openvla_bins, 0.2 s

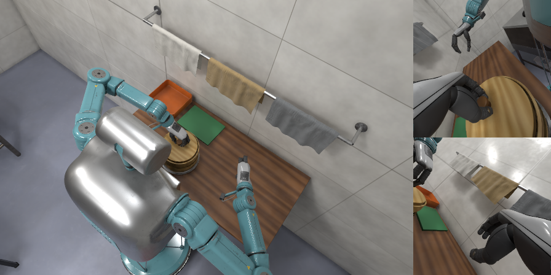R 151 131 1275, 3 -10 99, 15 -98 -10, 36, tips 15 22 124, 21 72 126, 4 72 126. L -132 25 1372, -5 50 86, -93 -33 14, 16, tips 16 -31 124, 22 -62 125, 5 -62 125. Base. Camera 1372, 6 -50 -87

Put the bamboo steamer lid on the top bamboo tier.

128 128 128 128 128 128 95 128 128 128 128 128 128 128 128 128 128 128 128 128 128 128 42 128 134 130 129 124 129 128 125 129 128 128 128
